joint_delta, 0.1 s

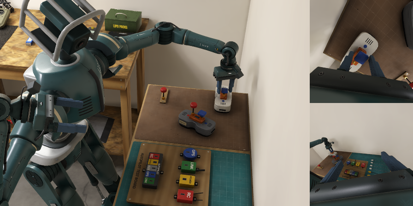R joints 25 69 59 139 -64 90 20, 261 -279 461, 79 54 -29, 58 -81 8, 110. L joints 86 65 -91 67 -90 86 -52, 497 514 93, 0 0 -100, -80 -60 0, 45. Torso joints 411. Base. Camera 774 -985 1162, -30 73 -61, 92 39 1

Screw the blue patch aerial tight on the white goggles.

L495500508500496502760500 B500500500
